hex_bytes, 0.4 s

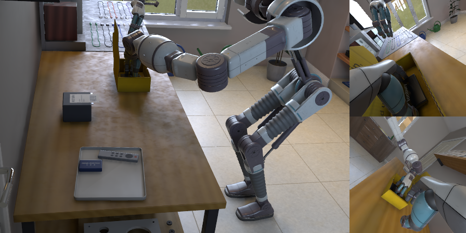R -151 708 2157, -25 92 -29, 9 -27 -96, 46, tips 21 25 153, 30 91 155, 6 91 155. L -127 850 1922, 0 100 1, 28 1 -96, 90, tips 22 -3 153, 30 -113 154, 5 -114 154. Base. Camera 1633, 4 48 88, 100 -9 0

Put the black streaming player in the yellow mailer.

8008008008008008009C08008008008008008008008008008008008008008008003437FA9117FC8037508027FF79A800800800800
